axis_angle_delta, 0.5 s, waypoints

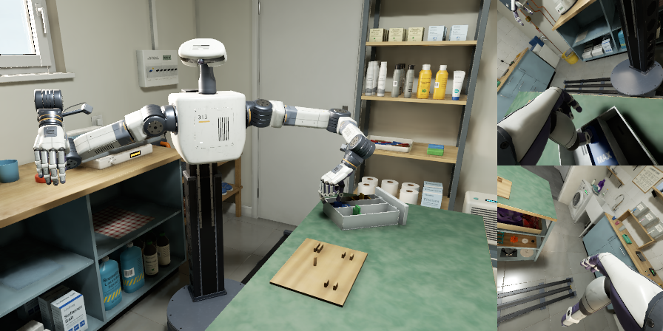R 374 -531 270, 0 0 -100, 100 0 0, 96, tips 15 -12 123, 21 106 124, 4 106 125, -13 107 122, -28 104 102. L 438 346 81, 1 3 -100, 16 99 3, 25, tips 16 -19 124, 15 -74 126, 6 -44 74, -10 -41 66, -22 -39 60. Base. Camera 1493 -397 600, -89 35 -30, 37 93 0

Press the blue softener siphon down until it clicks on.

right position: 0.4 0.3 0.1; rotation: -0.59 0.81 -0.01 0.3
left position: 0.1 1.3 0.8; rotation: -0.87 0.48 -0.14 2.2; gripper: 2.2; thumb: -0.2 -0.3 0.1; index: 0.0 0.1 0.0; middle: 0.0 0.0 0.0; ring: 0.0 0.0 0.0; little: 0.1 0.0 -0.1
base: 0.0 0.0 0.0
